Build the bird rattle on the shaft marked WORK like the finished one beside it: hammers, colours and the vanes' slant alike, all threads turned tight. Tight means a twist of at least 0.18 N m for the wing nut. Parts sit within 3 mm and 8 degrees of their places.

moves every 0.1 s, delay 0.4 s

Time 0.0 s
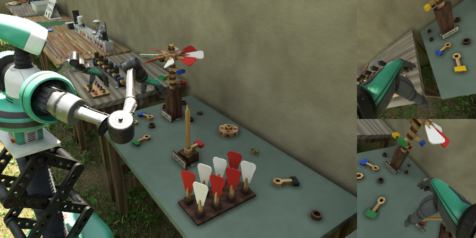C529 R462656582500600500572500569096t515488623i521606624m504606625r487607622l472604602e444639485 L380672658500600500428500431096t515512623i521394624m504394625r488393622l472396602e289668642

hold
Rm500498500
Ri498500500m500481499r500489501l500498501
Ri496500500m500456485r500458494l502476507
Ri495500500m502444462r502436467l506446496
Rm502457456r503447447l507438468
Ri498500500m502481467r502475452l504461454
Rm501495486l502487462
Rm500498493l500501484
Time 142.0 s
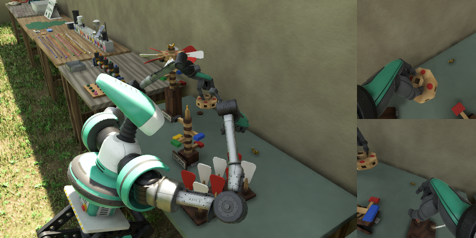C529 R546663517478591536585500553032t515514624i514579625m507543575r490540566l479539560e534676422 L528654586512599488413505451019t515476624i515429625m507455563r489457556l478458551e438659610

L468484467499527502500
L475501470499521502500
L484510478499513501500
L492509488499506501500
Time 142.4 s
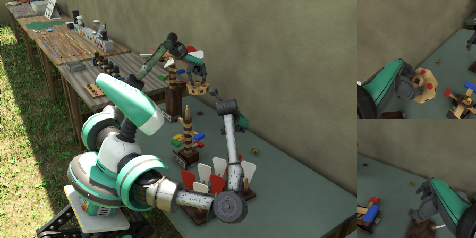C529 R546663517478591536585500553032t515514624i514579625m507543575r490540566l479539560e534676421 L514632575505599484401502483019t515476624i515429625m507455563r489457556l478458551e437648605

hold
L500500499t501473491
hold
hold
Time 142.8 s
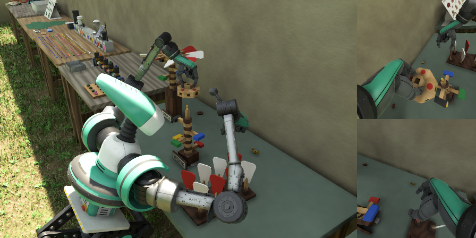C529 R546663517478591536585500553032t515514624i514579625m507543575r490540566l479539560e534676422 L505633566500599484400501505019t515476624i515429625m507455563r489457556l478458551e437650607

hold
L499501489500501500500
L499503477
L499504471500501500500
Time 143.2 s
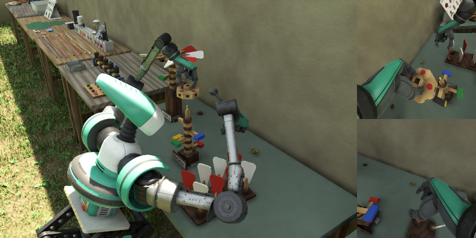C529 R546663517478591536585500553032t515514624i514579625m507543575r490540566l479539560e534676422 L505634566500599483400500505019t514476624i515429625m507455563r489457556l478458551e437651607

L499504471
L499506474500501500500
L499508479e503499498
L499512487e498502502
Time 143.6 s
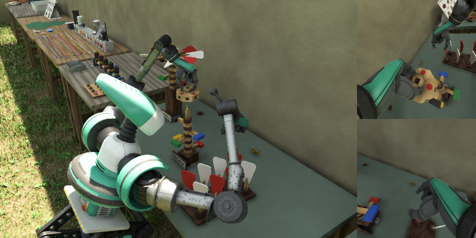C529 R546663517478591536585500553032t515514624i514579625m507543575r490540566l479539560e534676422 L505635558499599483400500506019t514476624i515429625m507455563r489457556l478458551e439650606

L499514495
L500516500
L500516501
L500516500
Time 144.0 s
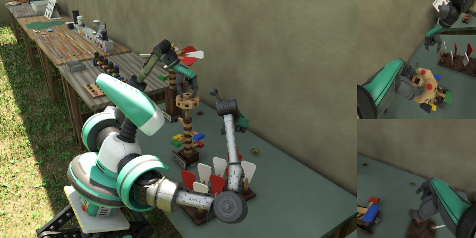C529 R546663517478591536585500553032t515514624i514579625m507543575r490540566l479539560e534676422 L504639549499599483400500507019t514476624i515429625m507455563r489457556l478458551e440650605

L499516500
L499517500
L499517500
L500518500
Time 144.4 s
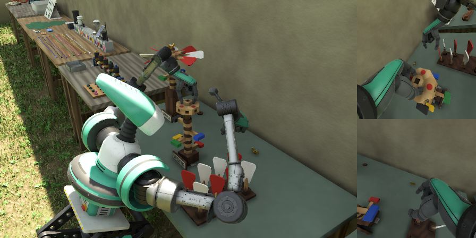C529 R546664517478591536585500553032t515514624i514579625m507543575r490540566l479539560e534676422 L505646549499599483400500507019t514476624i515429625m507455563r489457556l478458551e439655608

L500516499
L500510500500501500500
hold
L500504500
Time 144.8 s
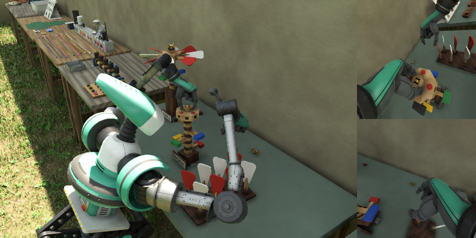C529 R546663517478591536585500553032t515514624i514579625m507543575r490540566l479539560e534676421 L504654549499599483400500507019t514476624i515429625m507455563r489457556l478458551e437659610

hold
Lt502480494i503521494
L500503500500500500500t501493499i501507499
Lt500501500i500499500
L501502500t500501500i500499500
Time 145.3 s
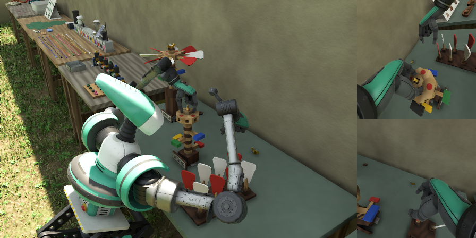C529 R546663517478591536585500553032t515514624i514579625m507543575r490540566l479539560e534676421 L504656549499599483400501508019t514476624i515429625m507455563r489457556l478458551e437661611

L501499501t500502500i500498500
L500490502t500502500i500498500
L500481504t500507500i500494500m500500502r500501501l500501501
L500476504t500508500i500494500m500501506r500501502l500500503
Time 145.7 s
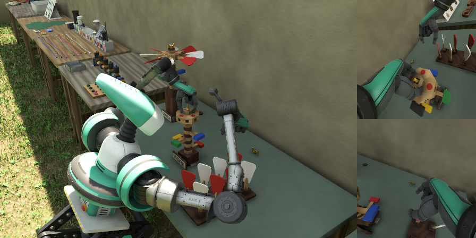C529 R546663517478591536585500553032t515514624i514579625m507543575r490540566l479539560e534676421 L504656549500599483400501508021t514477624i514428625m507455563r489457556l478458551e437661611

L500479503t500506500r500502506l500501504
L500488502m500500506r500501504l501502506
L500496501i501500500m500500506r500501506
Lr500501505l501501502
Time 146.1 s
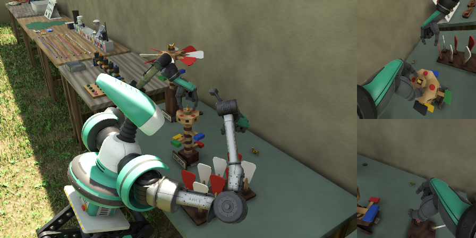C529 R546663517478591536585500553032t515514624i514579625m507543575r490540566l479539560e534676422 L505649550499599483400501508029t514483624i514422625m507456565r490458557l478458552e438658609

Ll500500502
Lr500500501
Lt501502501i500496501
Lt501510502i500487502l501500501
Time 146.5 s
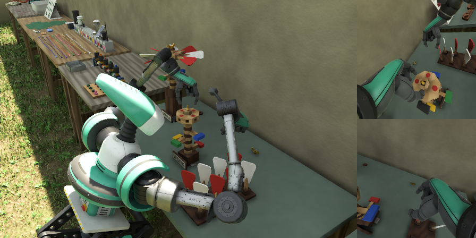C529 R546663517478591536585500553032t515514624i514579625m507543575r490540566l479539560e534676422 L505646551499599483400501508032t514486624i515421625m507456572r490459563l478460557e439656608

Lt501519501i500479500r500500501
Lt500522499i500479498
Lt500517497i500486497m500500501
Ll500501500
hold
